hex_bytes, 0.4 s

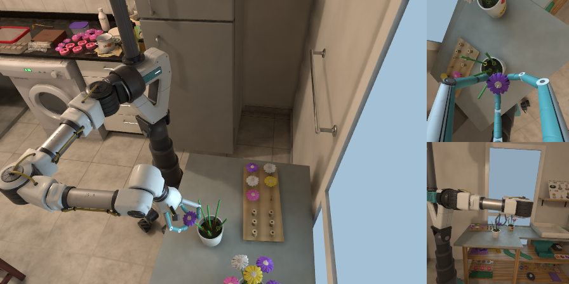R -129 935 514, 33 94 10, -95 32 4, 50, tips 0 -31 199, 28 16 199, -27 15 199. Base. Camera 1127, -4 73 68, 100 5 0

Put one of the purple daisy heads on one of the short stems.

7FA8007ED800800800B1480075181B8F088683472D86D833800800800
